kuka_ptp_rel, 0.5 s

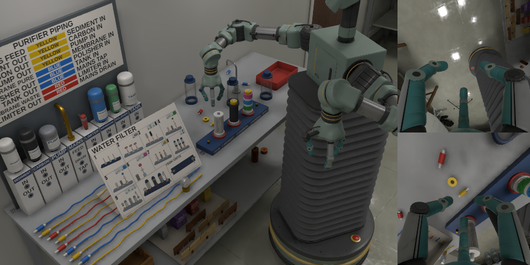R joints 83 52 -84 102 -130 111 60, 494 -292 935, 0 0 -100, -69 72 0, 48, tips 0 -32 147, 28 16 147, -28 17 147. L joints 131 79 -105 115 -127 141 -67, 346 433 1122, 1 0 -100, 64 -77 1, 69, tips 0 43 147, 37 -21 147, -37 -21 147. Torso joints 374. Base. Camera 972 1310 2017, -19 -77 -60, -96 29 -6

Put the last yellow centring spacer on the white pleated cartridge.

R: PTP_REL {A1 -6.79, A2 -1.82, A3 -0.06, A4 -10.41, A5 -0.31, A6 -8.55, A7 -4.21}
R: GRIP(48.2)
L: PTP_REL {A1 0.06, A2 0.06, A3 0.00, A4 0.08, A5 -0.03, A6 0.07, A7 -0.01}
L: GRIP(69.9)
